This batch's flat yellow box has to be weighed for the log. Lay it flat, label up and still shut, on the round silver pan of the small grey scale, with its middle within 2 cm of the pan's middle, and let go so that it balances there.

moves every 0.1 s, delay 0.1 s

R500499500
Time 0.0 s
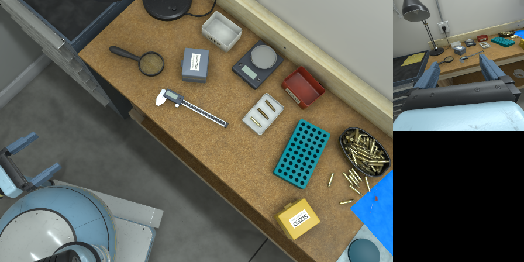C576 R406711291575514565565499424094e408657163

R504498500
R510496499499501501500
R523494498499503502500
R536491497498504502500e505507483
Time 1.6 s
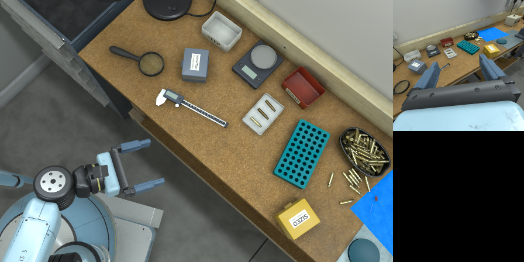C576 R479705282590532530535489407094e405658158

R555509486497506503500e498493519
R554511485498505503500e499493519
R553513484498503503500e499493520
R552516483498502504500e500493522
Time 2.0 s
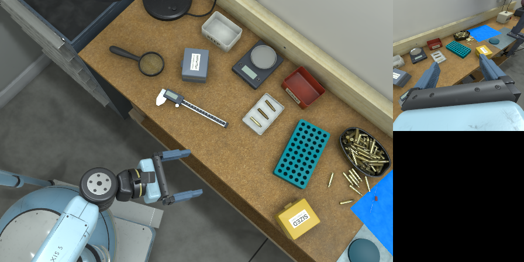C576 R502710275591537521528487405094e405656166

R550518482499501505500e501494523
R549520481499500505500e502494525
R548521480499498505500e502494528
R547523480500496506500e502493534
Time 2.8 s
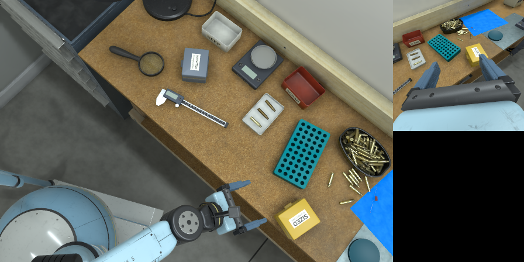C576 R542728259581552526535491407094e406650192

R510503495501498501500
R508501496
R507504496500499502500
R506506495499498503500
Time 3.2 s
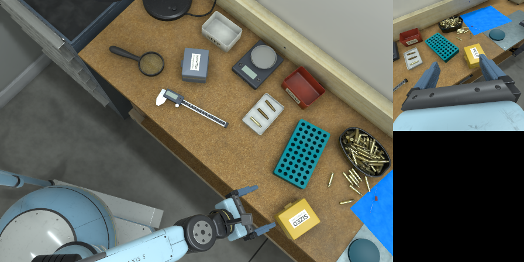C576 R546731256580553529538492408094e406649206

R508506495499498503500e503502530
R515510491500496504500e511506544
R524516486501495505500e522511560
R528520486500494506500e533517562
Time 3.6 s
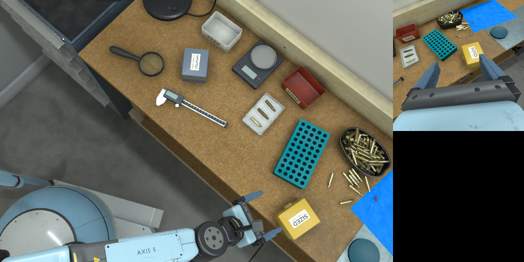C576 R552735253575558532543494410094e407651220

R529521484500493506500e542520551
R531525484500493506500e550523543
R533529484499494507500
R528528490499496505500
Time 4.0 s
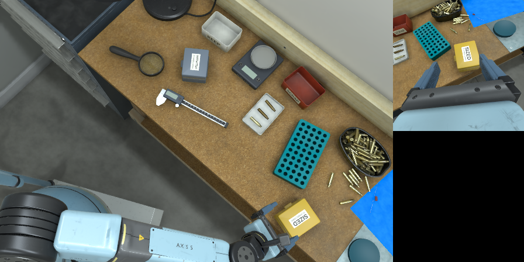C576 R564746246566564539552498414094e425659243

R519523496500498503500
R509513501500500501500
R504507502
hold
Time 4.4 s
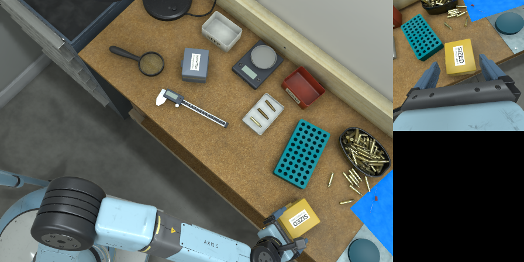C576 R572755244562567540554500416094e440666251

hold
R499498501
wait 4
R499497500
hold
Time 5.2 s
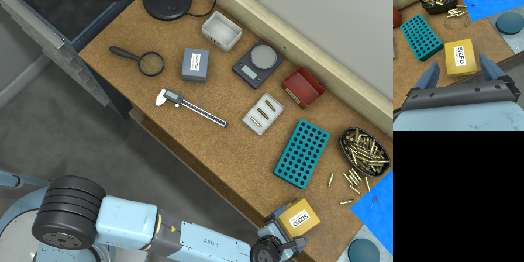C576 R572755245562567540554500416094e440667251

hold
hold
R502501501
R506504503
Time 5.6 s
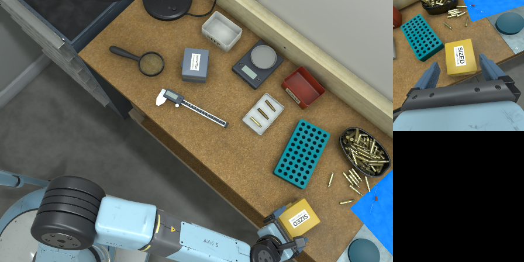C576 R572755245562567540554500416094e440667251

R511510506
R515513508
R515514508e517515513
R511511508
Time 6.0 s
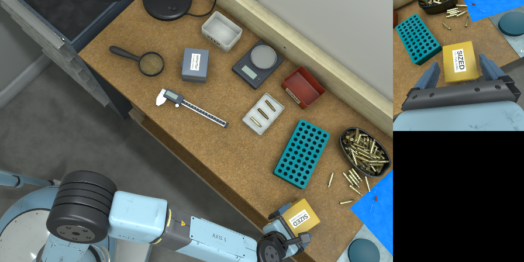C576 R577760247562567540554500416094e445670254

R508508506
R506505504
R503502502
hold
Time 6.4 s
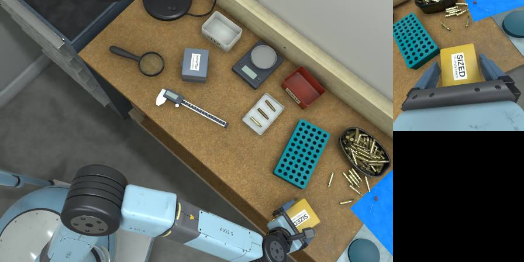C576 R581764250562567540554500416094e449674257

hold
hold
R499499500500500500494
hold
hold
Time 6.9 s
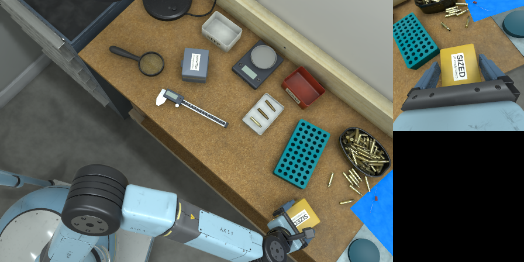C576 R581764250562567540554500416088e450674257

R499498501500500500494
hold
R500498500500500500494
hold
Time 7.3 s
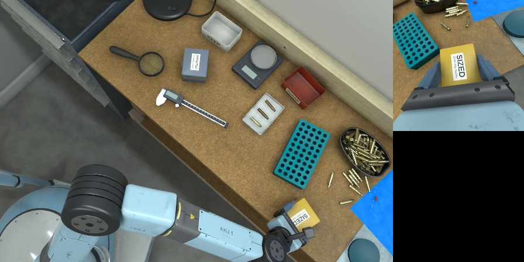C576 R581764250562567540554500416083e449674258

hold
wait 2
R499493501
R498486503
R498474505
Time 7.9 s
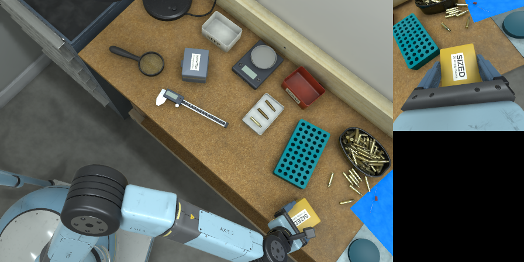C576 R581762250562567540554500416083e449674257

R498465509e484491498
R496459519500499500500e480491501
R493460532500498500500e478491503
R491467542500497499500e478494507
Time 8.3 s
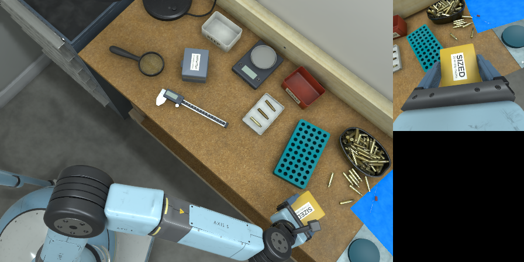C576 R580748256562567540554500416083e443671257

R490478550500497499500
R489488554500497500500
R488494555500496500500
R488499556500496500500e489506517
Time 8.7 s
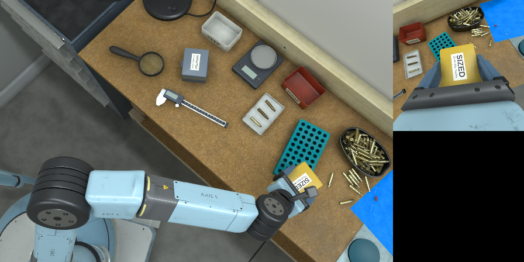C576 R576740277560567543558500419083e435669261

R489500555500496500500e490508520
R489502556500496500500e492509520
R488502554501496500500e492509519
R488502555501496500500
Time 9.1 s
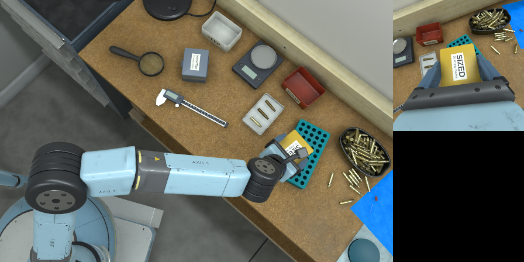C576 R571741301558567546563500422083e430672268

R489502555500496499500
R489501555500496499500
R488502555500497500500
R488501555500497500500
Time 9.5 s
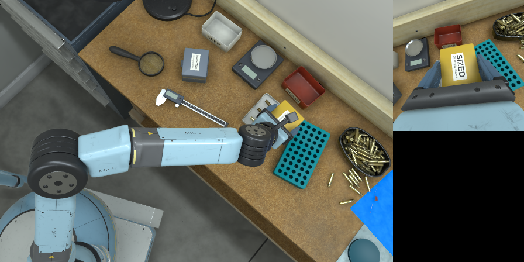C576 R567743324555567549567500426083e428677277

R488502556500496500500e496518523
R489501555501496500500e497519523
R488502555501496500500
R489501551500497500500
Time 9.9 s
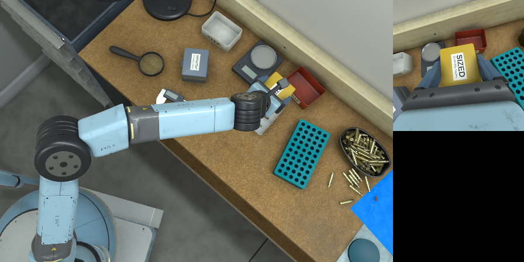C576 R562744348552567552571500429083e426684286

R490502547500497500500
R492501537500497499500
R494500526
R496499515501499500500
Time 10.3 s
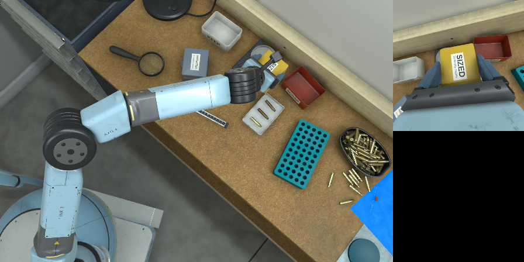C576 R559745366550567554573500432083e426692294

R498498508
hold
hold
hold
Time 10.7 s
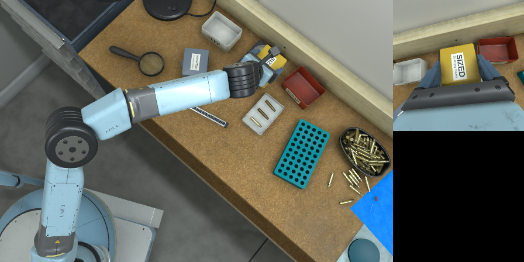C576 R558745369550567555574500433083e426693295

hold
R500499503
R501500508
R502501515
R502503522
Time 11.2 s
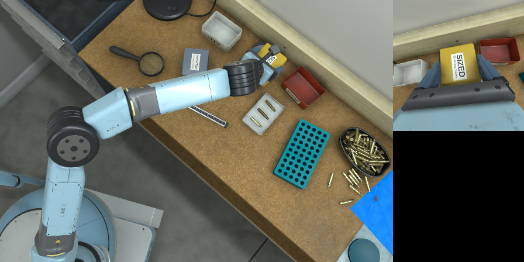C576 R558745371550567555574500433083e427694296

R503506528
R504509530
R504513524
R502514517
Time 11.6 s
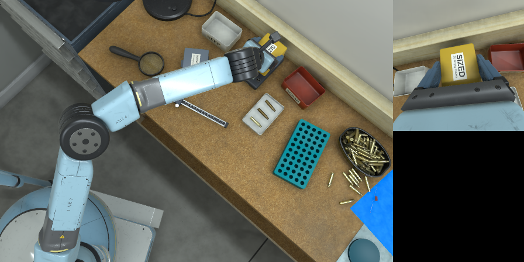C576 R560749382550567555574500433083e431702301

R500511510
R499508505
R499506501
R499505500
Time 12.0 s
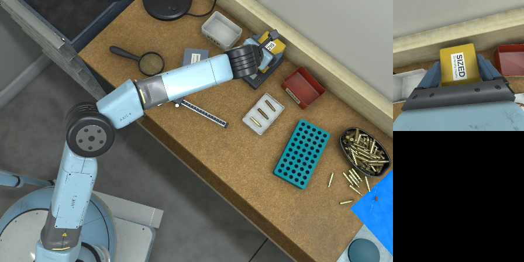C576 R560754386550567555574500433083e432707303

R500502500
hold
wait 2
R499499500500500500511
hold
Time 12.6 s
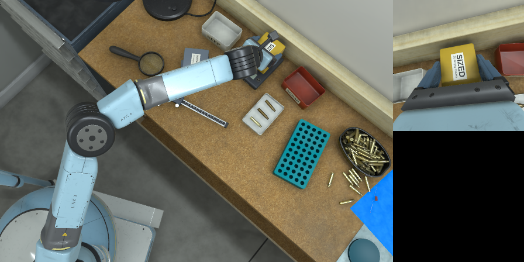C576 R561755386550567555574500433083e433707303

hold
hold
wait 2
R499497499
R496494496
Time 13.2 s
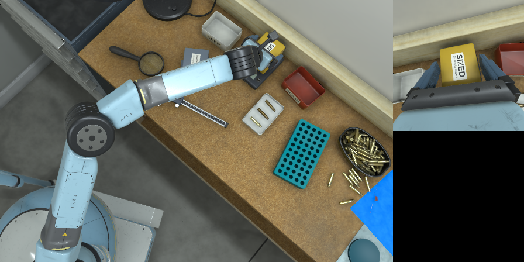C576 R560755386550567555574500433094e432707303

R492489492
R487482487e484485494
R483475481
R478470476
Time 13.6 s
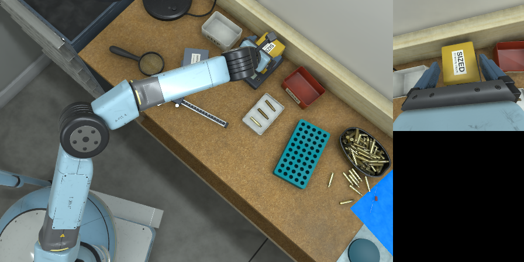C576 R557751383550567555574500433094e429703302

R478468475
R480472479
R486480484
R490486489
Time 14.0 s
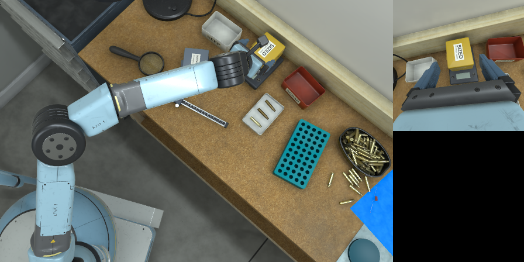C576 R549739373550567555574500433094e419691295

R495492494
R498496497
hold
hold
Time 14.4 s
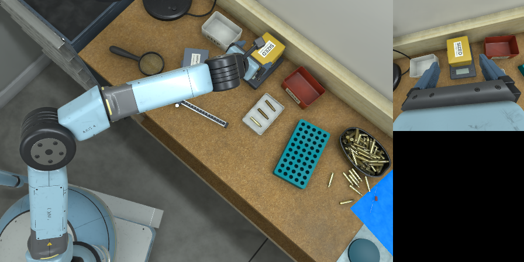C576 R546736370550567555574500433094e416688293

hold
hold
hold
hold
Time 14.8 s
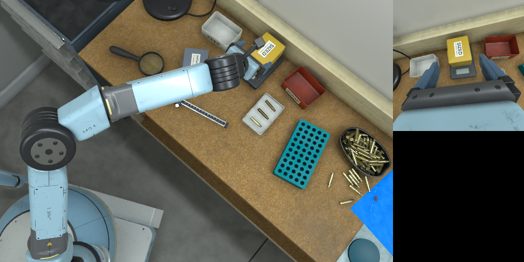C576 R546736370550567555574500433094e416688293

hold
hold
hold
hold
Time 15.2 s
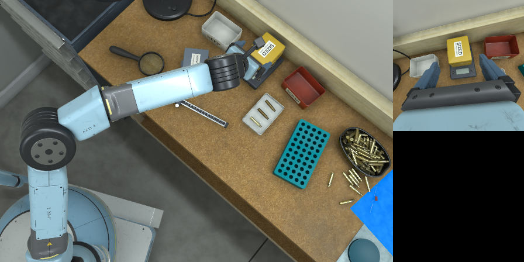C576 R546736370550567555574500433094e416688293

done
